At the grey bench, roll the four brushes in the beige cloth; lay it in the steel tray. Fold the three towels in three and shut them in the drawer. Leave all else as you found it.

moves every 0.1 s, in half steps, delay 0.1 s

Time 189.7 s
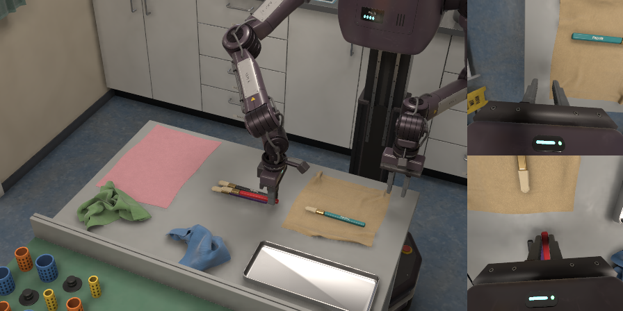C538 R522799574500600499463500407015e501707642 L610792572495599490409500542030e677739638

R574486484
R597488478500502500500e540506453
R608490476e548502446
R608492476501502502500e554502445
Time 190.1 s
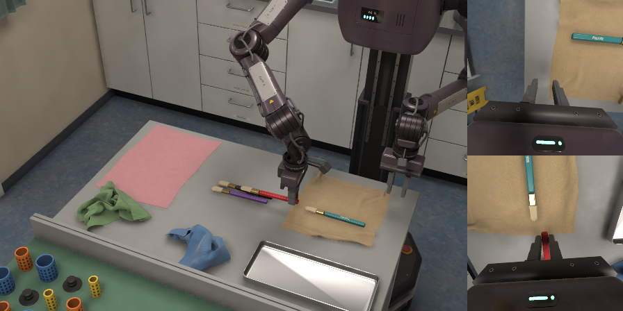C538 R539796570501600500462500408015e507708635 L610792572496599490409500542030e677739638

R606496477500504500500
R603498479
R604502481500502500500
R607504482500502500500
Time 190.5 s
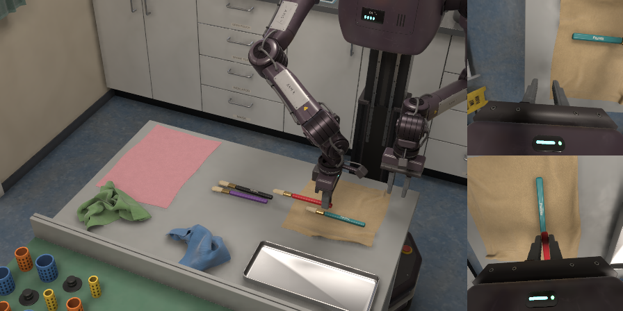C538 R562796564500600500460500408015e519709624 L610792572495599490409500542030e677739638

R596506483498504501500e573494459
R579506486
R551508490
R526512497
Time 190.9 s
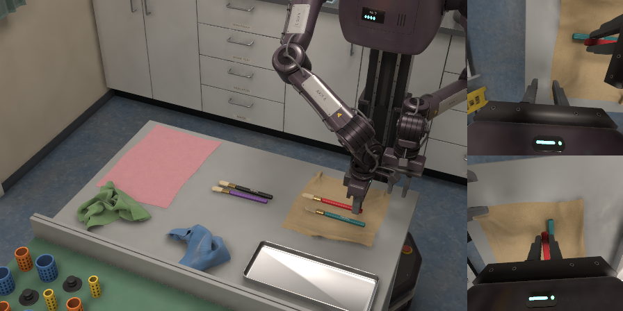C538 R582797560500600500458500409015e535709616 L610792572495599490409500542030e677739638

R511518499499502498500
R503524501
R501518502500500500500
hold
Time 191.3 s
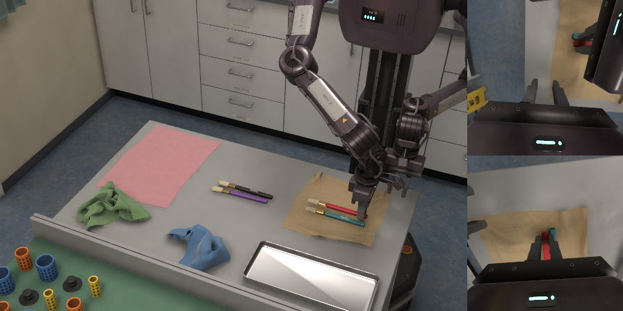C538 R584802560500600500457500410015e540710615 L610792572495599490409500542030e677739638

R499500503
hold
hold
hold
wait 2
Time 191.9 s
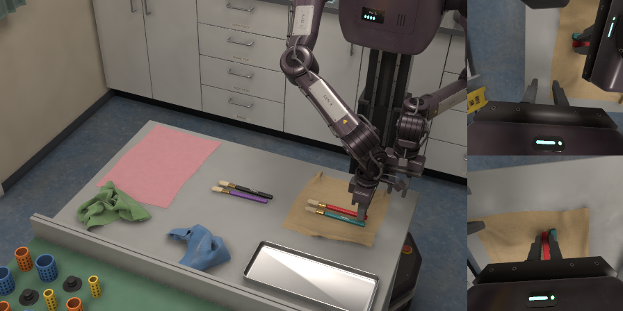C538 R584802560500600500458500409015e541710615 L610792572495599490409500542030e677739638

R497498504
hold
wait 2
R500500504
R502502503
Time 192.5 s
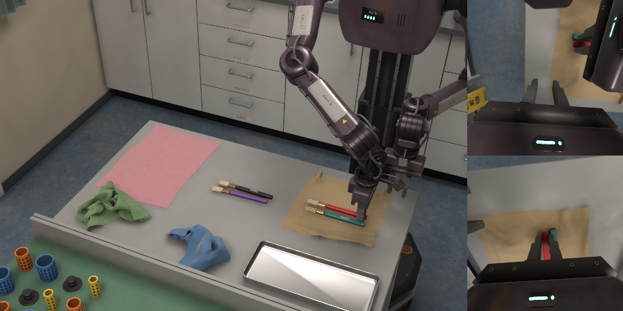C538 R584802560500600500458500409015e540710615 L610792572495599490409500542030e677739638

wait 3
R499498503500500500510
R499498503500500500509
hold
hold
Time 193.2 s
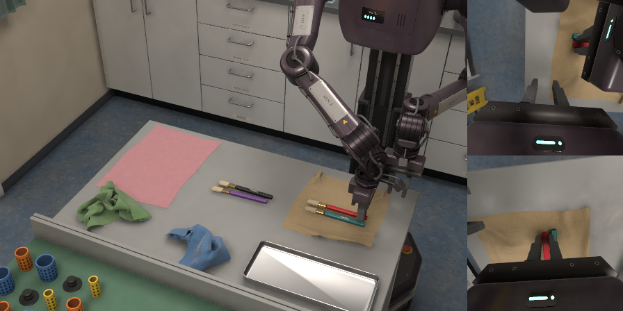C538 R584803560500600500458500409015e541710615 L610792572495599490409500542030e677739638

hold
hold
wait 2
R497480504500500500505
R494464506500500500510
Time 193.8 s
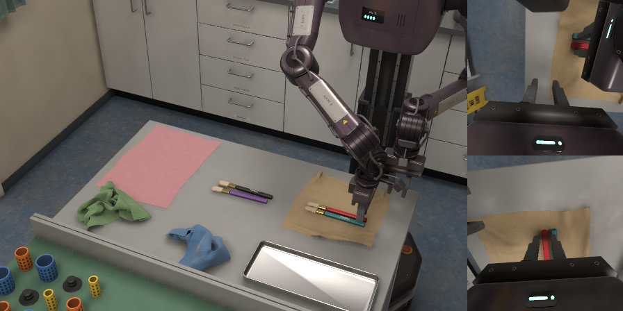C538 R584803560500600500458500409024e541710615 L610792572495599490409500542030e677739638

R486466508
R479478512500498500515
R461486517
R442488523499498498506
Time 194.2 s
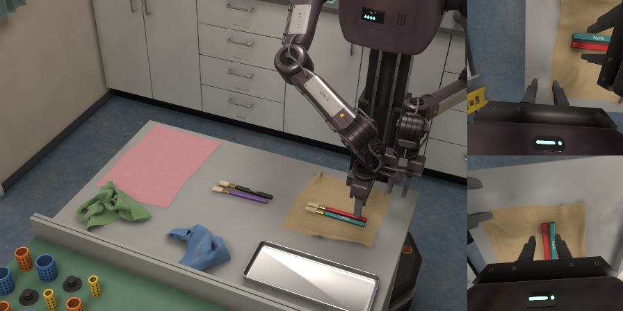C538 R582797561500600500458500409039e536709616 L610792572495599490409500542030e677739638

R423490529e426484523
R411492533500500500505e418464521
R404492537e419468531
R401494539500498500506e422480546
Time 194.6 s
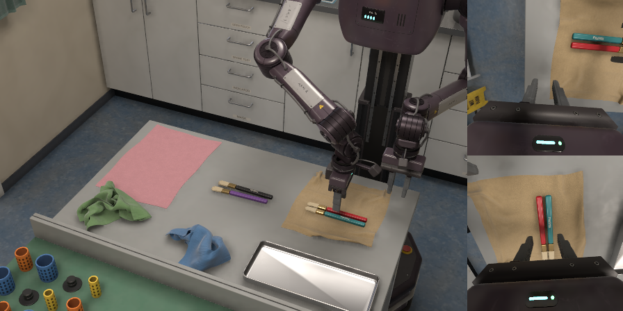C538 R566795566500600499459500409050e520706621 L610792572495599490409500542030e677739638

R401496539
R406496536
R410498536
R410500536
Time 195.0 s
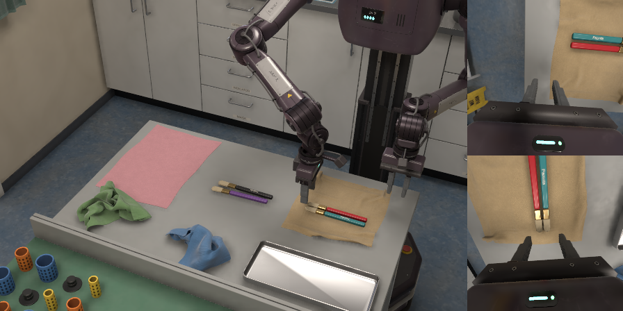C538 R544794574500600499459499409056e504702632 L610792572495599490409500542030e677739638

R406502536
R401502537500498500500
R403502536
R408502535
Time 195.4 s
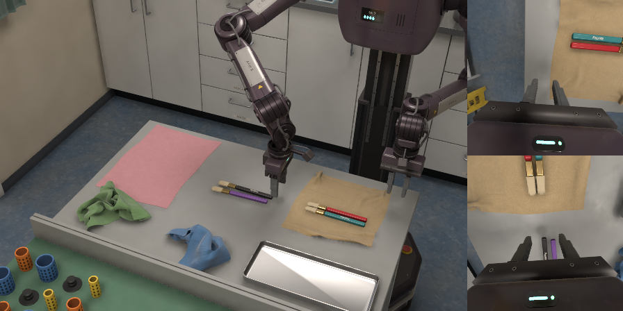C538 R524794582500600499460500408056e494699645 L610792572495599490409500542030e677739638

R420504533
R437504526501498502503
R457506517
R476510511
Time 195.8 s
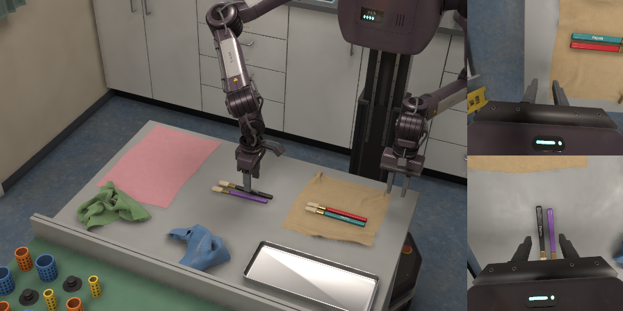C538 R505795589500600500461500408056e489695654 L610792572496599490409500542030e677739638

R490518508
R497522504
R501514502
R501504502
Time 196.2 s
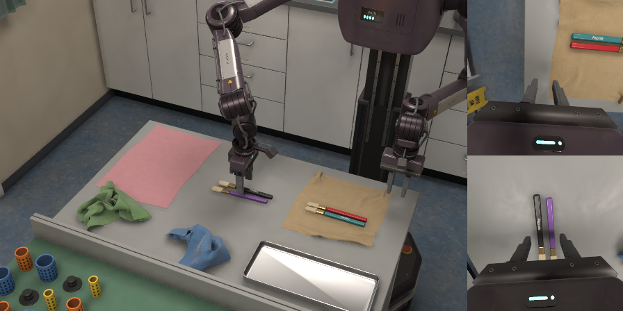C538 R502799590500600500461500408059e489696655 L610792572496599490409500542030e677739638

hold
hold
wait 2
R504498500
hold
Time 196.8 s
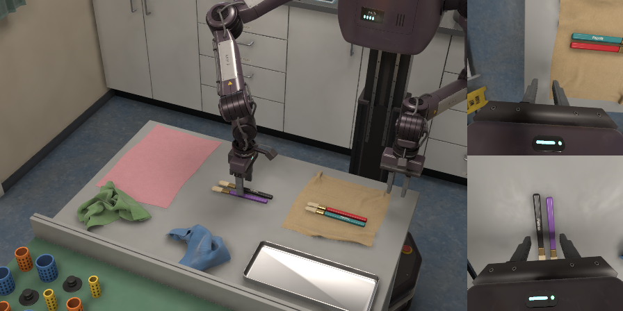C538 R502800590500600500461500408059e489696655 L610792572496599490409500542030e677739638

R504498500
hold
hold
hold
R503508501
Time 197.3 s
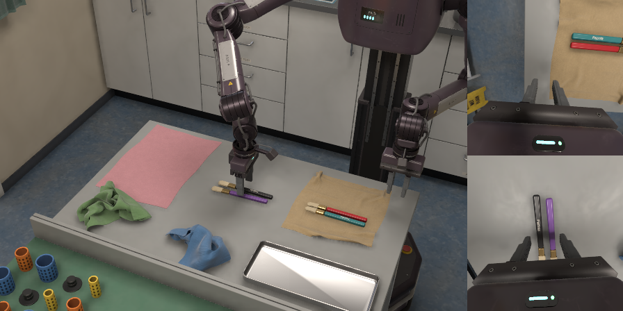C538 R502800590500600500461500408059e489697655 L610792572496599490409500542030e677739638

R503520501500502500497e507504487
R503526501
R500522500
R501512502
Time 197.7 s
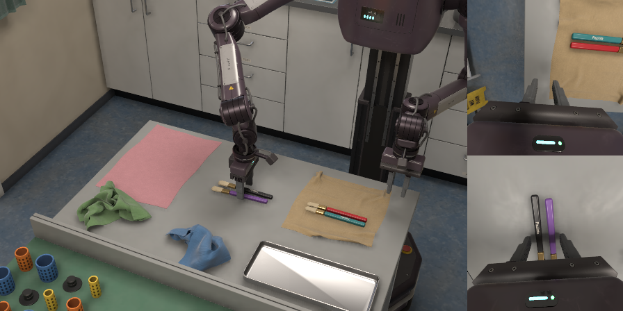C538 R502805590500600500460500408056e490697654 L610792572496599490409500542030e677739638

R503502501
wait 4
R501498502500500500496
hold
hold
R503498501
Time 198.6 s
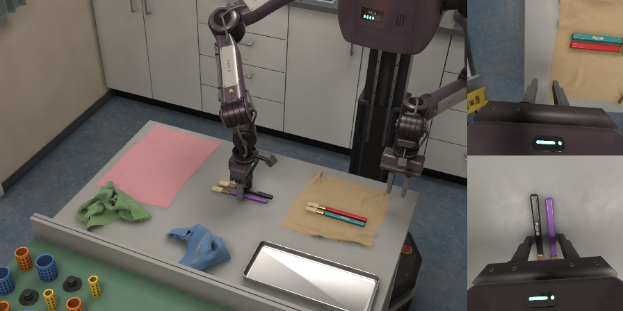C538 R502806590500600500460500408056e491698653 L610792572496599490409500542030e677739638

hold
R503498501500500500496
hold
R503498501500500500496
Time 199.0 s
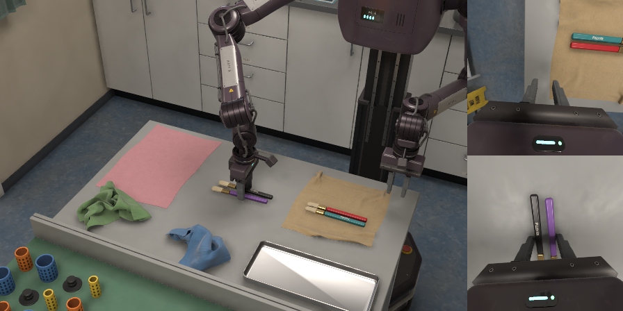C538 R502806590500600500460500408048e491698653 L610792572496599490409500542030e677739638

hold
hold
R501498502500500500496
hold
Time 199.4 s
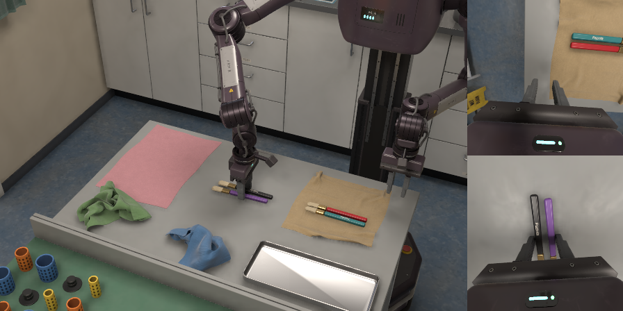C538 R502806590500600500460500408040e491698653 L610792572496599490409500542030e677739638

R503498501500500500496
R503498501
R503498501500500500496
hold
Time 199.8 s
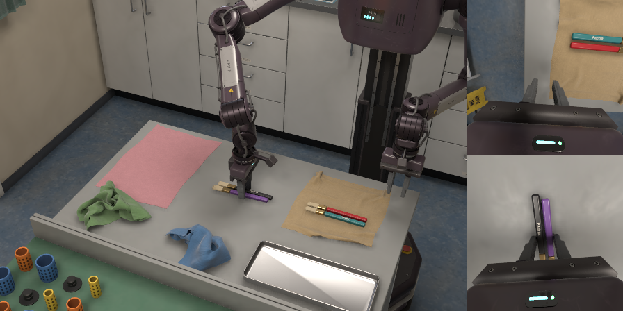C538 R502806590501600500460500408034e491698653 L610792572496599490409500542030e677739638

hold
R503498501500500500496
hold
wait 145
R501482502
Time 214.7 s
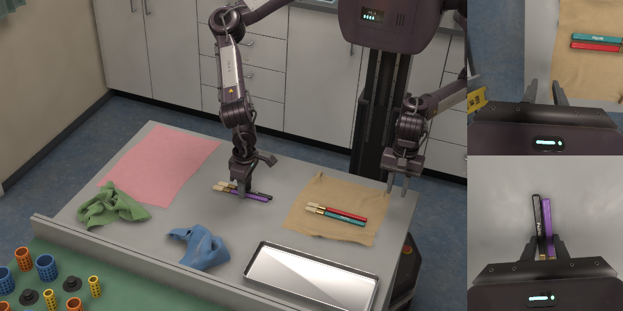C538 R502806590501600500460501408034e491698653 L610792572496599490409500542030e677739638

R503468501498502501500
R503464501
R507470501501502502500
R520476496
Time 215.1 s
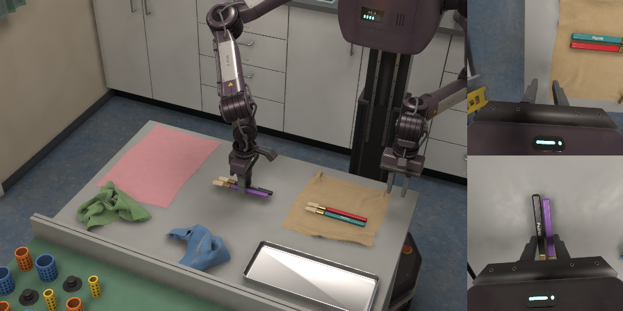C538 R502800590500600500459500409034e490696655 L610792572496599490409500542030e677739638

R536480487
R557484480
R577486471498502501500
R593488466
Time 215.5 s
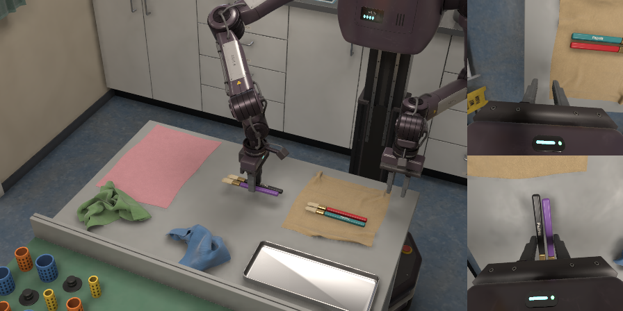C538 R511796586500600500459500409034e491696652 L610792572496599490409500542030e677739638

R603488463
R601492464
R597494464e545512436
R595498465500502500500
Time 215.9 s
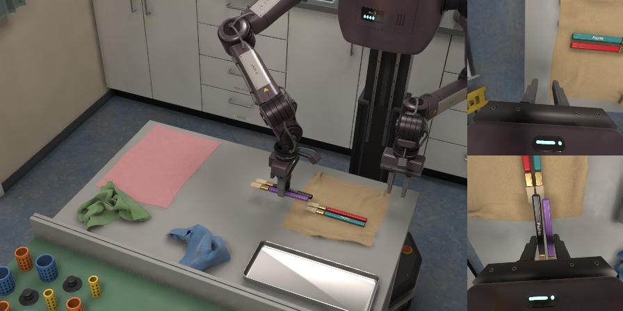C538 R533794578499600499458499409034e498701641 L610792572496599490409500542030e677739638

R593500466
R596500467
R598502466
R590504468
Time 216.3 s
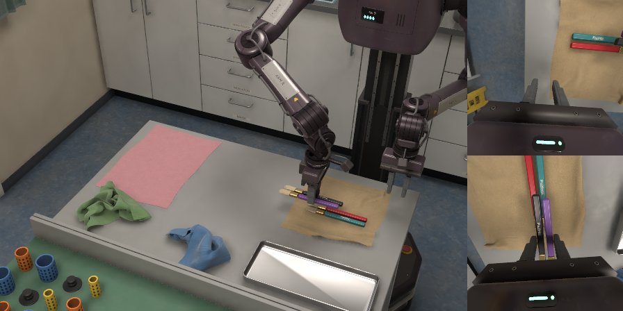C538 R554795570499600500457499410034e510704628 L610792572496599490409500542030e677739638

R575506474
R550508483
R527510492
R512518498
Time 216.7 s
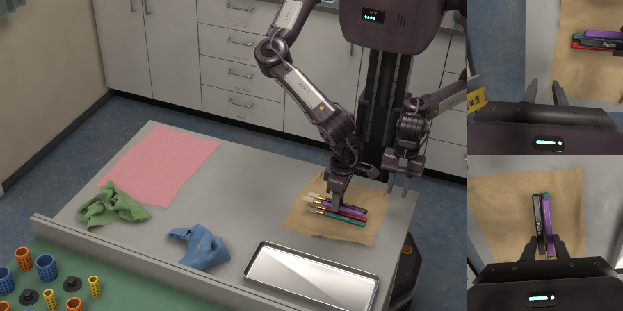C538 R568797565499600500457499410034e523706620 L610792572495599490409500542030e677739638

R504522500
R501514502
hold
hold
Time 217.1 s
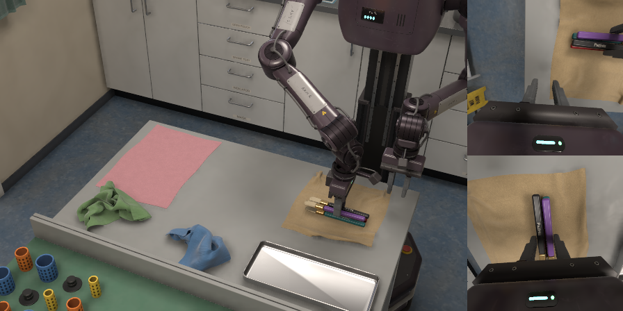C538 R569800564499600500457499410034e525707619 L610792572495599490409500542030e677739638

hold
hold
hold
R497498502
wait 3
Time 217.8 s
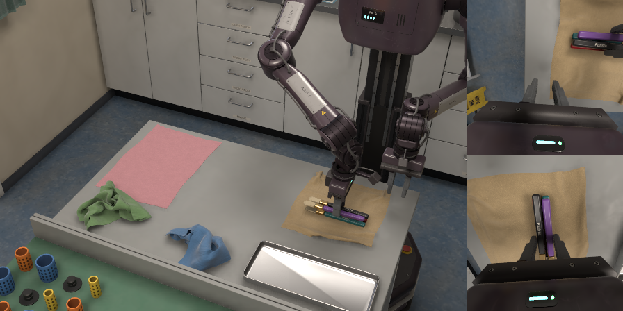C538 R569800564499600500457499410034e525707619 L610792572495599490409500542030e677739638

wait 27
R501502502
R502504503
R504504503502498499500
R503504501
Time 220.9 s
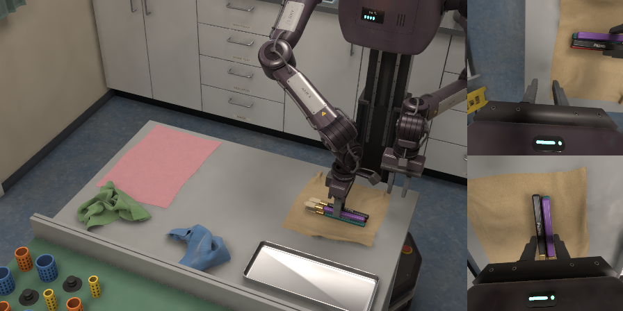C538 R569801564499600500457500409034e525707619 L610792572495599490409500542030e677739638

R501504502
R502504503
hold
R499500503
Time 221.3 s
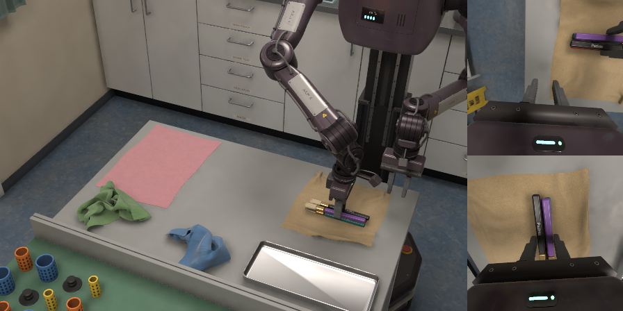C538 R569802564500600500458500409034e526708619 L610792572495599490409500542030e677739638

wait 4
R499498503500500500510
hold
hold
hold
R501498502
